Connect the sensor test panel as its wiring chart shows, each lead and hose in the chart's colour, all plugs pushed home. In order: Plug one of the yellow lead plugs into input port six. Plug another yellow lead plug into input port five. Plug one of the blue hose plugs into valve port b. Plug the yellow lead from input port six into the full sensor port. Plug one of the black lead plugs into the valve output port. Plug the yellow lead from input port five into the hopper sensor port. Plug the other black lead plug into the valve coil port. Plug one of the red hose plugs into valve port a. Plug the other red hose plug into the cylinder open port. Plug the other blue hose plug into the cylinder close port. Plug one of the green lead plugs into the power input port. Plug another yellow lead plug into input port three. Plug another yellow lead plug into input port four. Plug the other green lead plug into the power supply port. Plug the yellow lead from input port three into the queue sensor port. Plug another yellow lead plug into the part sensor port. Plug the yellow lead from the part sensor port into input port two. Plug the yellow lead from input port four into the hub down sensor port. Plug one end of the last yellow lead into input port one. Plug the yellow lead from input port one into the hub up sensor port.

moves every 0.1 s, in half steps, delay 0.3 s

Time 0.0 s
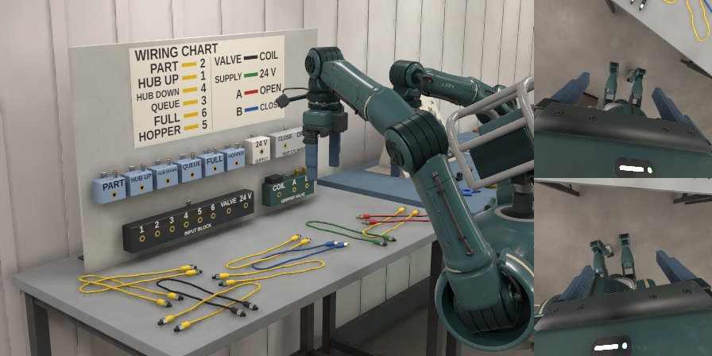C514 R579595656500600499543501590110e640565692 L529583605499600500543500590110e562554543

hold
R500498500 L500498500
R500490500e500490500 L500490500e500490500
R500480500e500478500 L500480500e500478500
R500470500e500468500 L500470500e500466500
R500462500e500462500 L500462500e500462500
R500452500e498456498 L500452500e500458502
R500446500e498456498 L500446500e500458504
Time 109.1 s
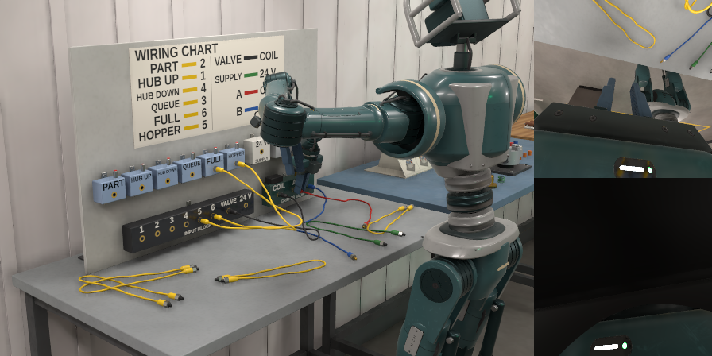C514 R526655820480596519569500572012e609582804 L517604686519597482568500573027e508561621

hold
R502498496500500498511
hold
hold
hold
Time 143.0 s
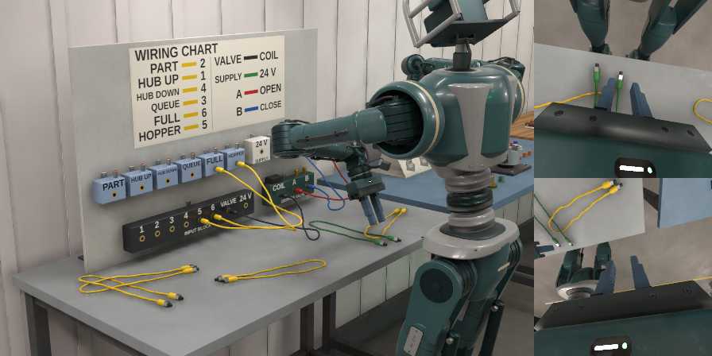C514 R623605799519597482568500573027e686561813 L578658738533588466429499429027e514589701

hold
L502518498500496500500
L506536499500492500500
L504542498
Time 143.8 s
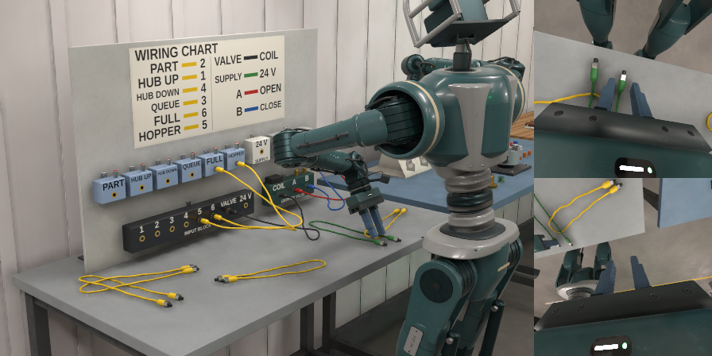C514 R623605799519597482568500573027e686561813 L578666738535588468433500426027e515594700

L500510500
hold
hold
L500504500500500500472
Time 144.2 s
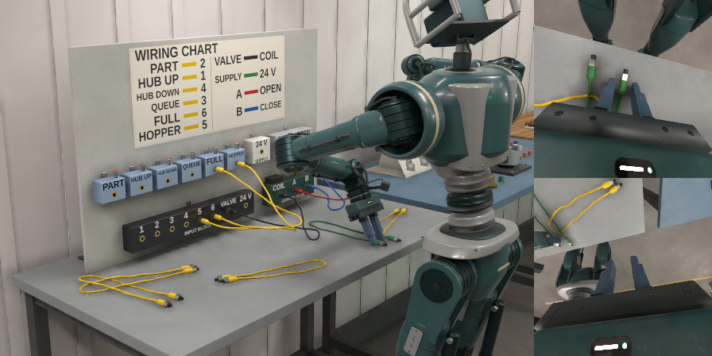C514 R623605799519597482568500573027e686561813 L578670738535588468433500426027e516595700

hold
hold
hold
hold
hold
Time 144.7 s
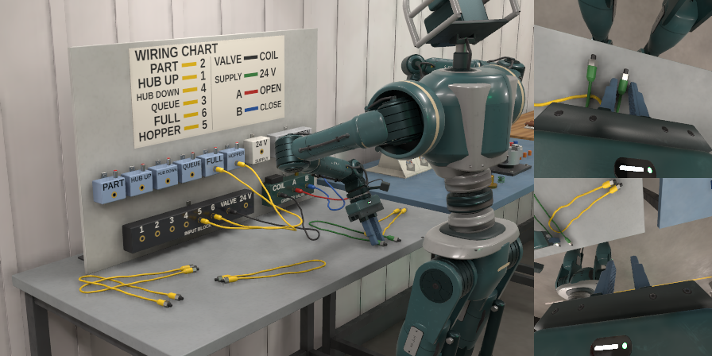C514 R623605799519597482568500573027e686561813 L578670738535588468433500426013e516595700

hold
hold
L498472500500502500500
L494438503500510500500
L476404513502534500500
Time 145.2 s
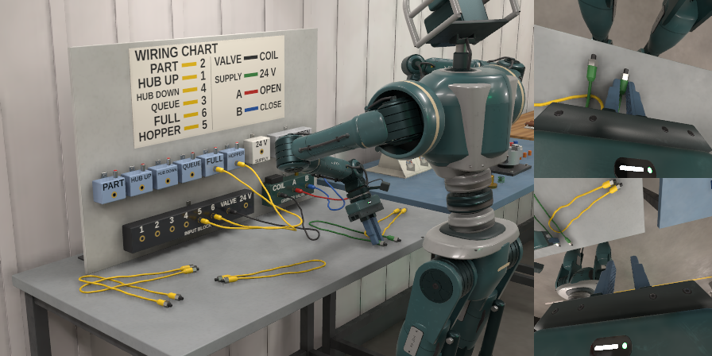C514 R623605799519597482568500573027e686561813 L578670738535588468433500426012e516595700

L457390519500558500500
L442390527500578500500
L438404531498588500500
L434418532498592500500
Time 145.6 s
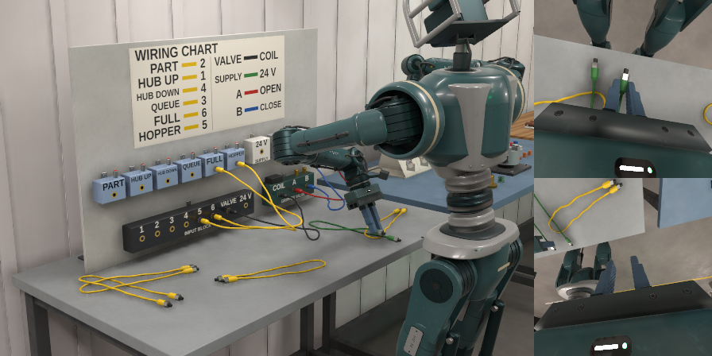C514 R623605799519597482568500573027e686561813 L575656740529589464422500438012e514585703

L432432532500592500500e526418539
L432452530500592500500e525406529
L434466528502592500500e520424519
L434480526502592500500e507456505
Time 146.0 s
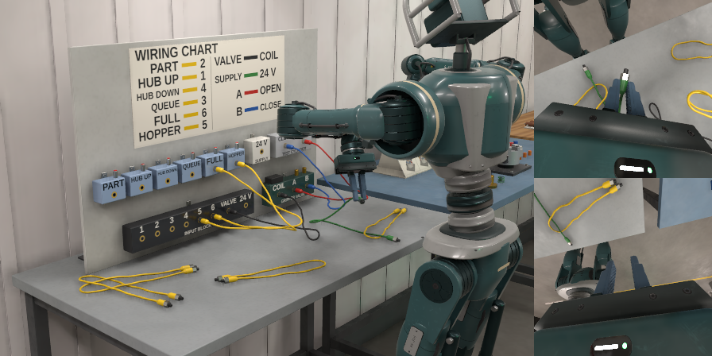C514 R623605799519597482568500573027e686561813 L562636746502588453400500496012e519570712

L435490524500592500500e497472494
L435498524500592500500
L436504527500594500500
L438508527500592500500
